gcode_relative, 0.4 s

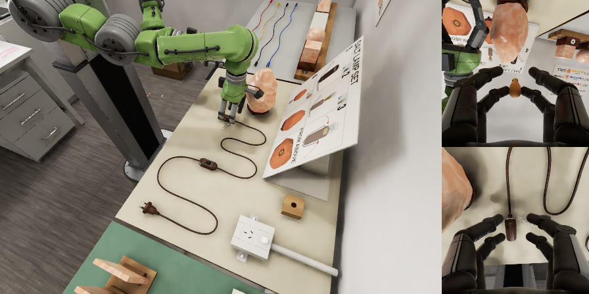R 522 -54 59, -7 0 -100, -4 -100 0, 36, tips 18 -26 147, 18 26 146, -18 26 146, -18 -26 146. L 444 71 193, 97 12 -21, -15 98 -13, 40, tips 18 28 147, 18 -28 147, -18 -16 144, -18 16 144. Base. Camera 703 -540 590, -25 52 -82, 92 38 -4

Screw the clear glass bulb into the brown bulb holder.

T1 G91 G1 X-0.6 Y8.4 Z-28.7 A0.2 B-0.1 C-0.5 S35.7
T2 G91 G1 X-0.4 Y0.2 Z0.1 A0.0 B0.0 C0.0 S40.1
